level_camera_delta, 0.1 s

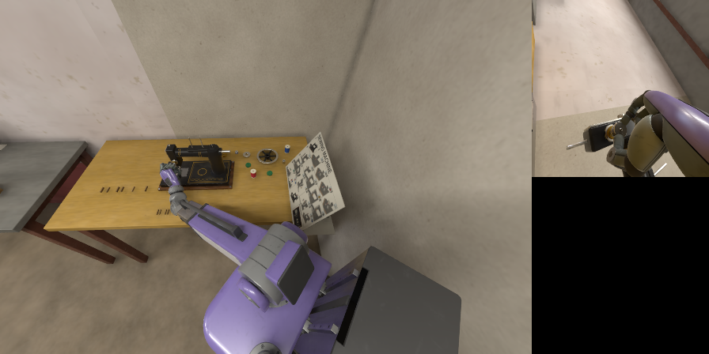R -458 718 636, 7 12 99, -67 -73 13, 2, tips 17 31 104, 18 63 104, 7 32 70, -8 29 64, -17 31 56. Base. Head -55 52. Camera 1669, 0 79 62, 100 0 0

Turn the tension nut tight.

R499501501500501564498t502510495i502490495m500500500r500500499l501500501 B500500500
